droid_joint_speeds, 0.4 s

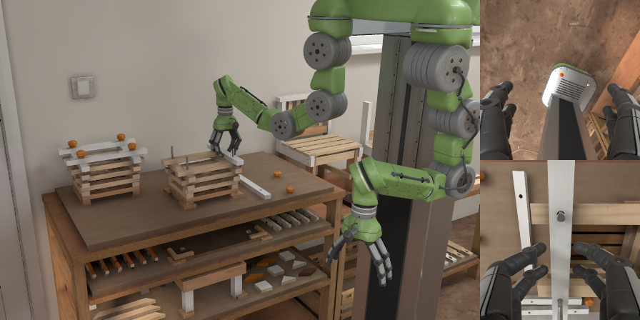R joints 72 -3 49 68 118 150 45, 214 -608 186, 0 0 -100, 100 3 0, 37, tips 18 -26 147, 18 26 146, -18 26 146, -18 -26 146. L joints -2 -37 20 125 128 137 -120, 264 190 110, 0 0 -100, 34 -94 0, 126, tips 18 74 147, 18 -74 147, -18 -74 147, -18 74 147. Torso joints 802. Base. Camera 1069 965 770, -48 -82 -33, -86 50 1

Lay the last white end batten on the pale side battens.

[0.06, -0.11, 0.51, -0.30, -0.23, 0.24, -0.66, 0.71, 0.000, 0.000, 0.000, 0.000, 0.000, 0.000, 0.000, 0.000, 0.000, 0.000, 0.000, 0.000, 0.00, 0.00, 0.00, 0.00, 0.00, 0.00, 0.00, 0.00, 0.000, 0.000, 0.000, 0.000, 0.000, 0.000, 0.000, 0.000, 0.000, 0.000, 0.000, 0.000, 0.000, 0.000, 0.000, 0.000]
